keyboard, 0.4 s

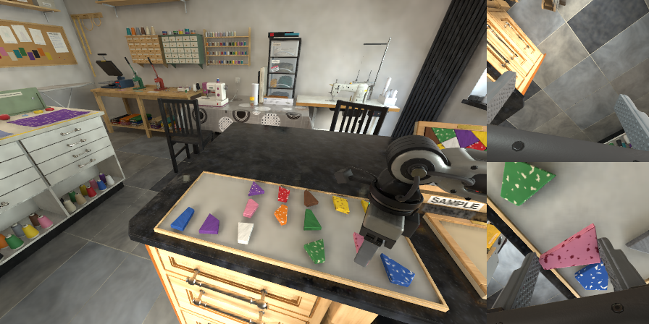R 255 344 236, 0 100 0, 63 0 77, 65. L -312 -21 -30, 0 100 0, -92 0 -39, 110. Base. Head -23 31. Camera 412, 0 51 86, 100 0 0

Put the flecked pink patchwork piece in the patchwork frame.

R> d98 r11 s9 e13 x6
